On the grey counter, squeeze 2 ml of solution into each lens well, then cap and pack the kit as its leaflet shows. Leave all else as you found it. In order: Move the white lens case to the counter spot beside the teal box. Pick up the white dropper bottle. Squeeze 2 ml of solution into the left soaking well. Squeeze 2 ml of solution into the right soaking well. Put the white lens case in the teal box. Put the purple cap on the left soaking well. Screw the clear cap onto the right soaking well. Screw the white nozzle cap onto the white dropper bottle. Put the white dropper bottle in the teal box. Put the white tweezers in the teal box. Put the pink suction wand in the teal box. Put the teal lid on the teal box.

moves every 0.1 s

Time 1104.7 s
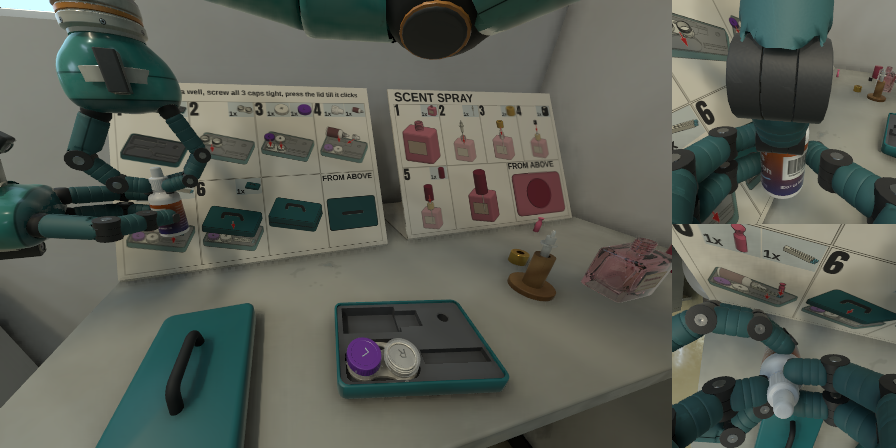C526 R450520316500600499588500547008t500484629i512508630m488509630e520479298 L447527315582519555556500417025t500521645i512479647m488479646e373465236 E486526

R500502500500515500500
R500501499500512500500
R500501499500507500500
hold
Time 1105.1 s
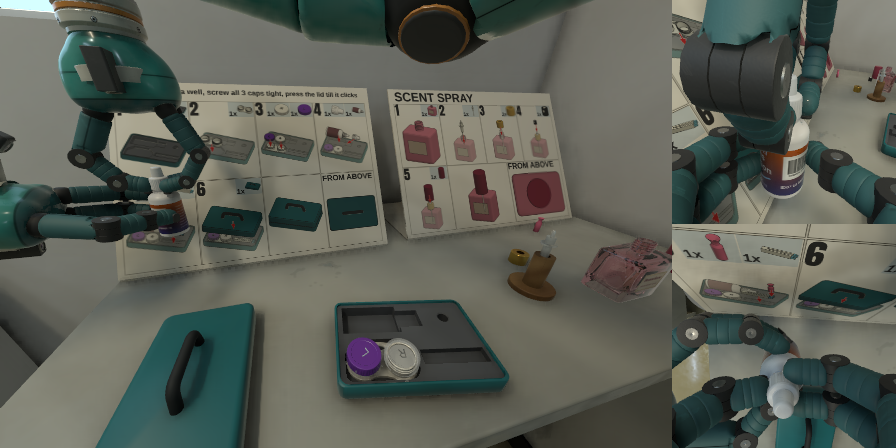C526 R450520316500600499594500533008t500484629i512508630m488509630e520480298 L447527315582519554555500417025t500521645i512479647m488479646e373465236 E486526

R499502500
hold
hold
Rt500508496i500494497m500494498
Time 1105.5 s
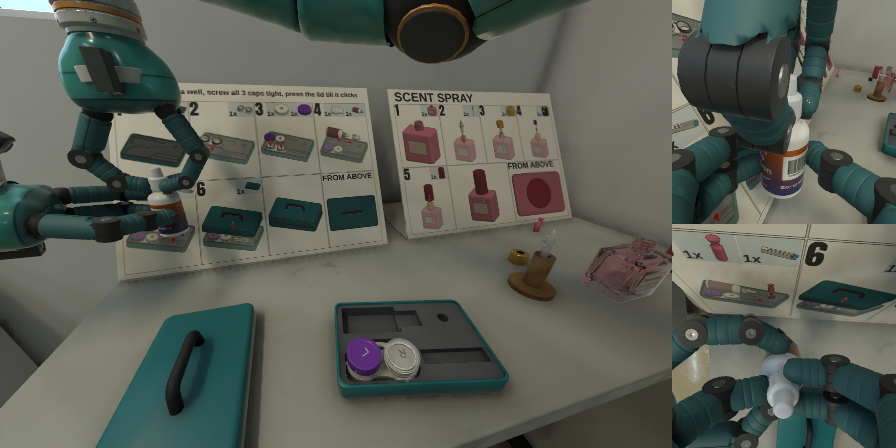C526 R450520316500600499594500533008t500484629i512508630m488509630e520480298 L447527315582519555556500417025t500521645i512479647m488479646e373465236 E486526

Rt500501500i500499500m500499500
Rt500499500i500501500m500501500
Rt500498500i500502500m500502500
Rt500497500i500504500m500503500
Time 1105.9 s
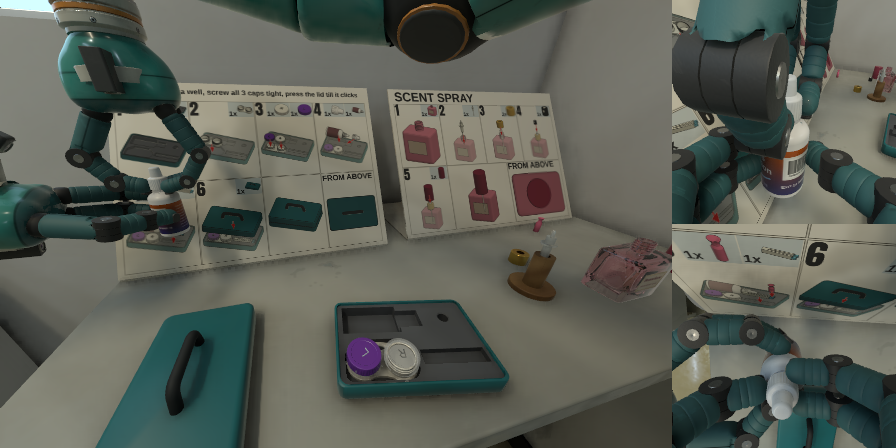C526 R450520316500600499594500533012t500481629i512510630m488511630e520480298 L447527315582519555556500417025t500521645i512479647m488479646e373465236 E486526

Rt500497500m500503500
Rt500497499i500504500m500503500
R500501500t500500499m500503500
Rt500502499
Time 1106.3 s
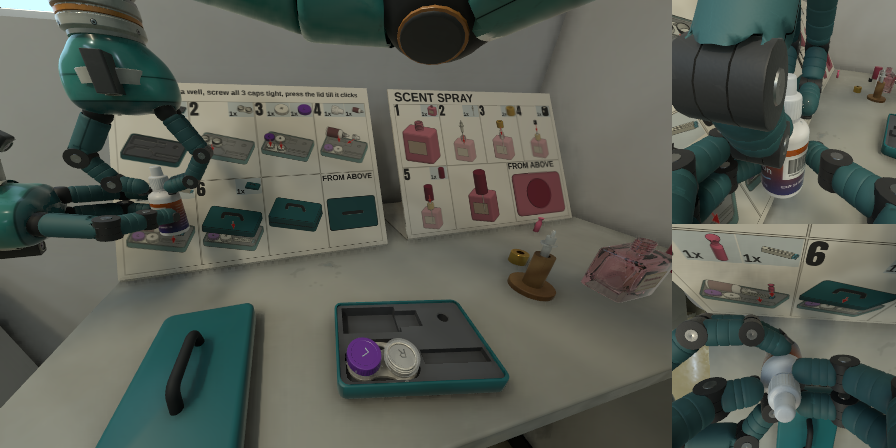C526 R450521316500600499594500533018t500479628i512513630m488514630e520480298 L447527315582519555556500417025t500521645i512479647m488479646e373465236 E486526

Rt500502500
R500500500500492500500m500501501
R500500500500476500500i500500501
R500500500500464500500m500499500
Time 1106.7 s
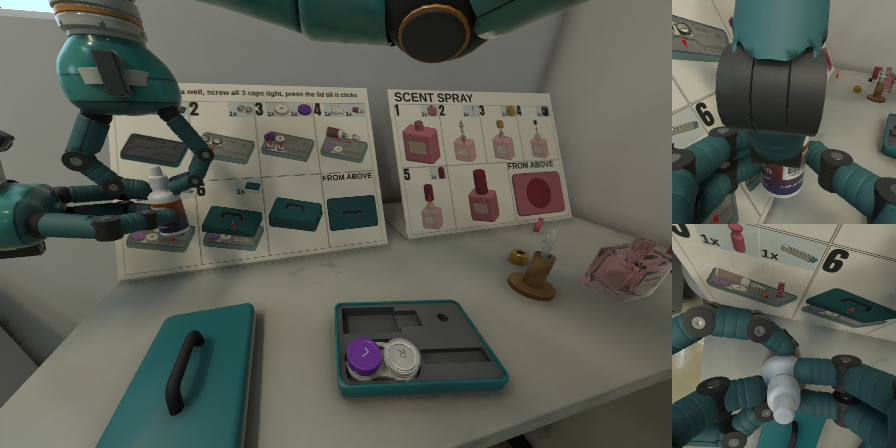C526 R450521316500600499584500554017t500481629i512514630m488515630e520480298 L447527315582519555556500417025t500521645i512479647m488479646e373465236 E486526

R500500500500460500500m500499500
R500500500500460500500i500499500
R500500500500459500500
R500500500500467500500i500498499
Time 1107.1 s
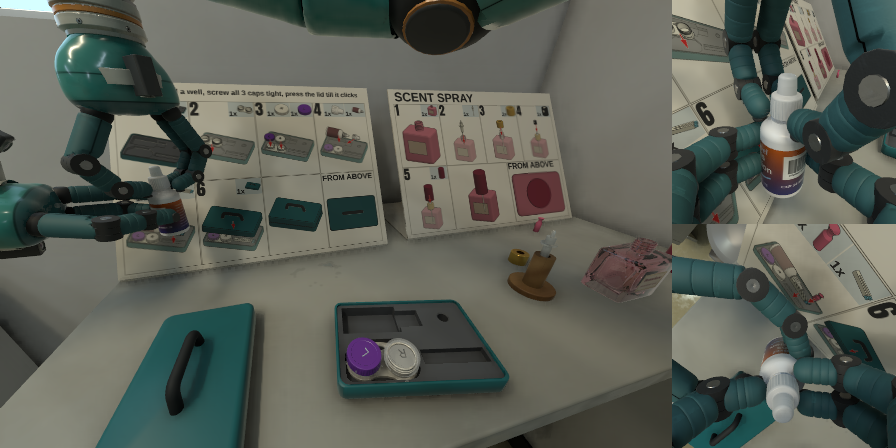C526 R450521316500600500540500592016t500481629i512514631m488515630e520478299 L447527315582519555556500417025t500521645i512479647m488479646e373465236 E486526

R500500500500483500500
hold
hold
Rt500504501i500497501m500497501
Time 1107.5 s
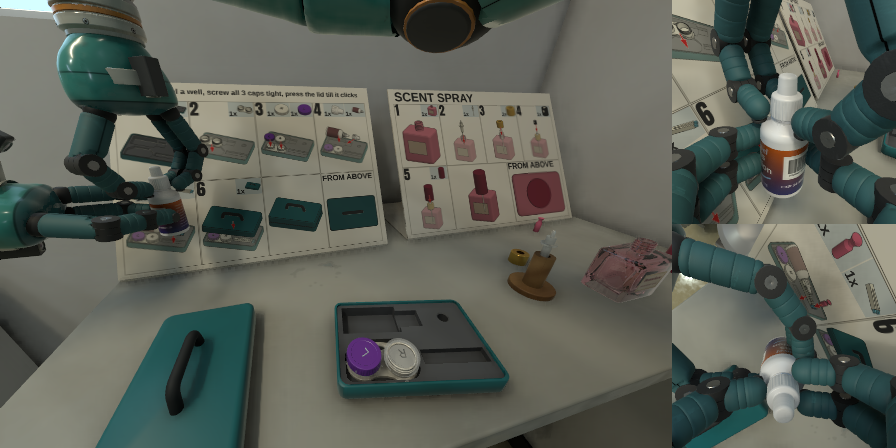C526 R450521316500600500532500595016t500481629i512513630m488514630e521478299 L447527315582519555556500417025t500521645i512479647m488479646e373465236 E486526

Rt500506501i500496501m500496501
Ri500496500m500495500
Rt500500499i500494500m500500499
R500502501t500503498i500497498m500497498
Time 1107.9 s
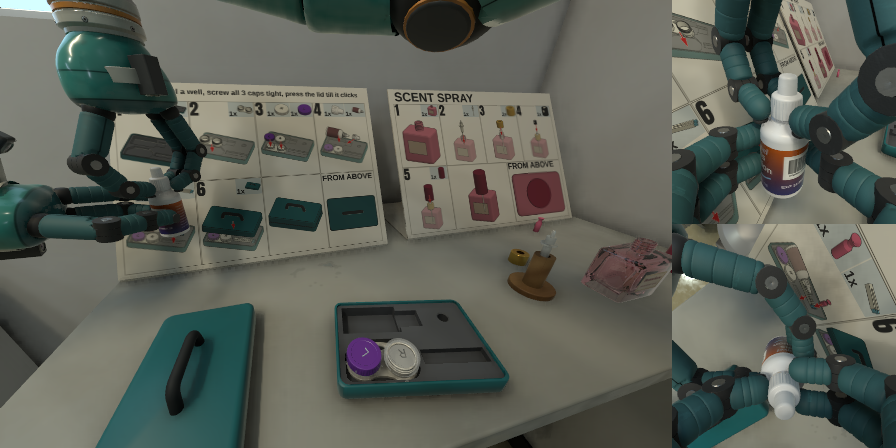C526 R450520316500600500532500595012t500482630i512511631m488512631e521478299 L447527315582519555556500417025t500521645i512479647m488479646e373465236 E486526

Rt500504497i500497498m500497498
Rt500506497m500496498
Ri500497498
Rt500506498
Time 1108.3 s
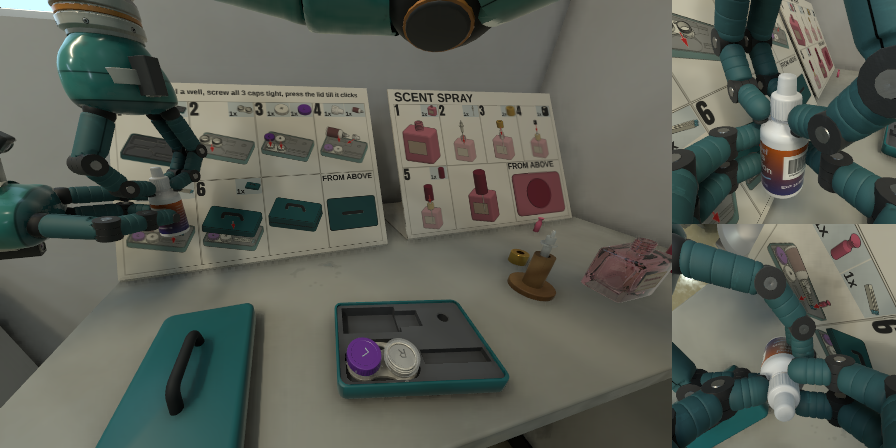C526 R450520316500600500532500595011t500483629i512510630m488512630e520478299 L447527315582519555556500417025t500521645i512479647m488479646e373465236 E486526

R501502500
hold
hold
Rt500507497i500496498m500495498
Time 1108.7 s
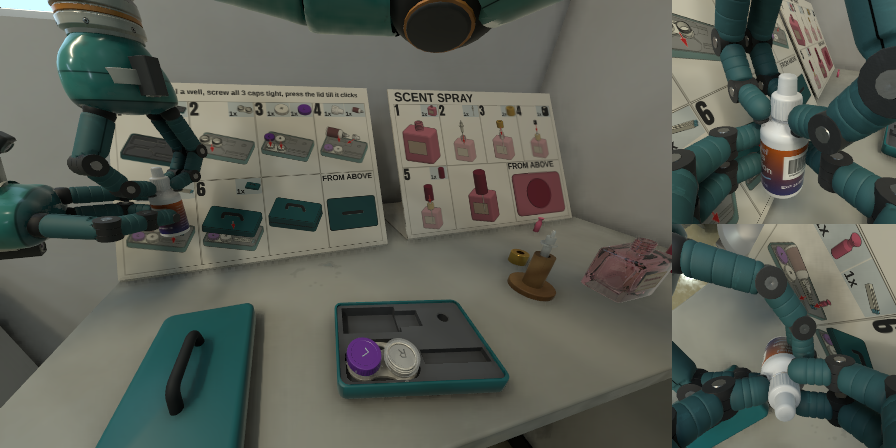C526 R450520316500600500532500595011t500484629i512511630m488512630e521478299 L447527315582519555556500417025t500521645i512479647m488479646e373465236 E486526

R500502500500506500500
R500502500500512500500
R500502500500515500500
R500502500500516500500
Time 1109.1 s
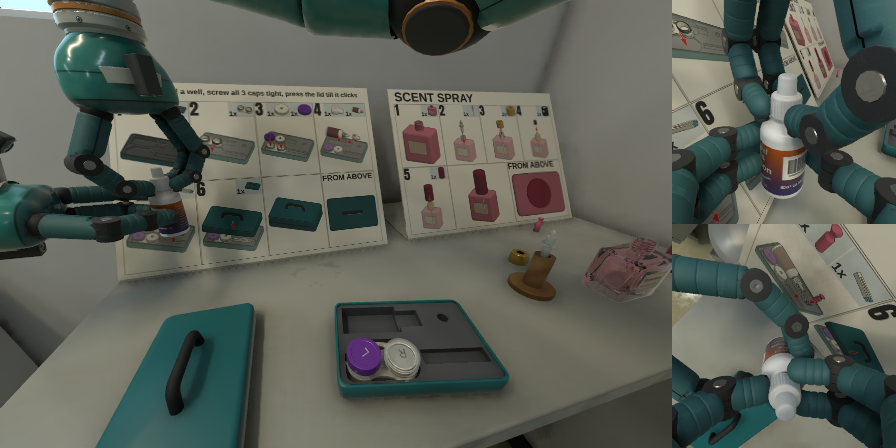C526 R450520316500600500547500588010t500484629i512510630m488512630e520478299 L447527315582519555556500417025t500521645i512479647m488479646e373465236 E486526

R500502500500516500500t500507496i500495498m500494497
R500502500500516500500
R500502500500516500500t500508496i500494498m500492497 Lt500481493i500518493
R500503500500516500500
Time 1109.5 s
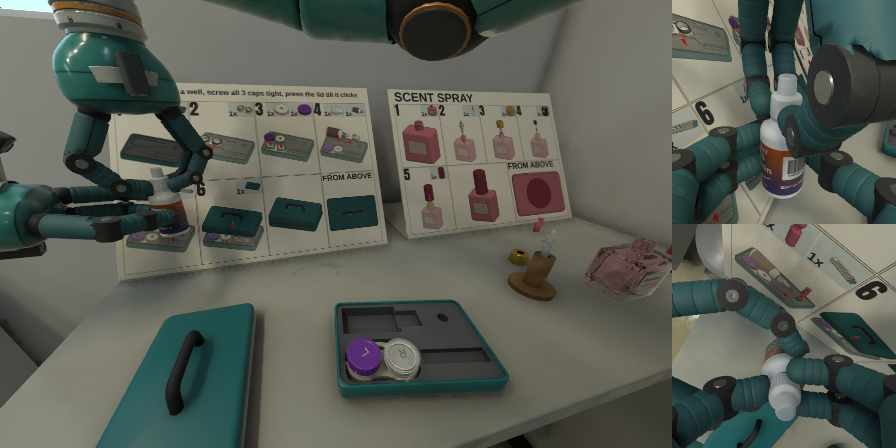C526 R450520316500600500566500575009t500484629i512509630m488512630e520479298 L447527315582519554555500417025t500521645i512479647m488479646e373465236 E486526

R501502500500515500500t500509495i500494497m500492497
R501502500500515500500
R500502500500516500500t500510495i500494497m500491496
R500502500500516500500
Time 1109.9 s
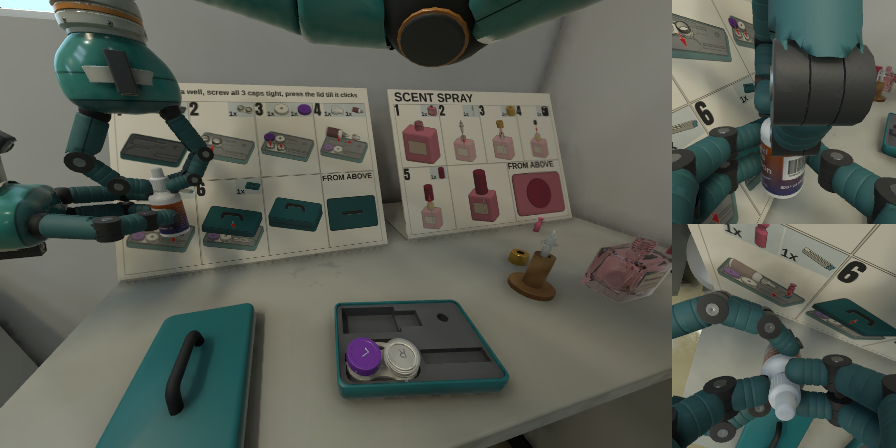C526 R450520316500600499581500559009t500484629i512509630m488512630e520480298 L447527315582519554555500417025t500521645i512479647m488479646e373465236 E486526

R500502500500516500500t500511494
R500502500500516500500i500493496m500490495
R500502500500516500500t500512493
R500502500500515500500
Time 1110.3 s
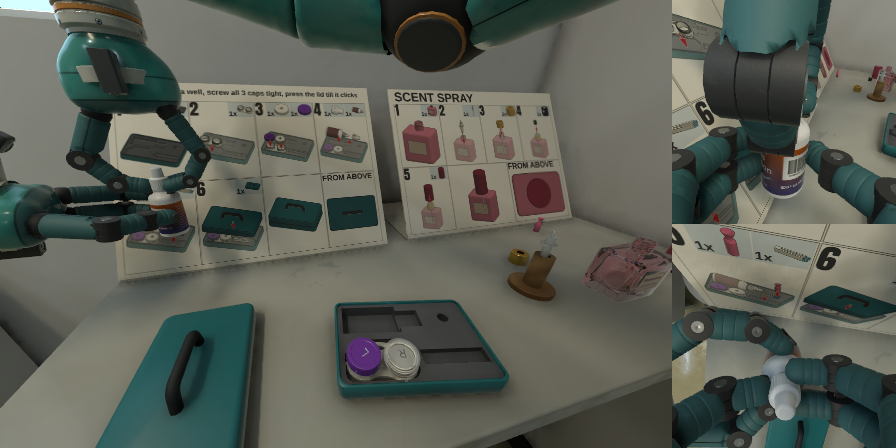C526 R450520316500600499592500540008t500485629i512509630m488511630e519481298 L447527315582519554555500417025t500521645i512479647m488479646e373465236 E486526

R500502500500510500500t500513493i500492496m500489495
hold
hold
R500502500500501499500t500511494i500493496m500491496
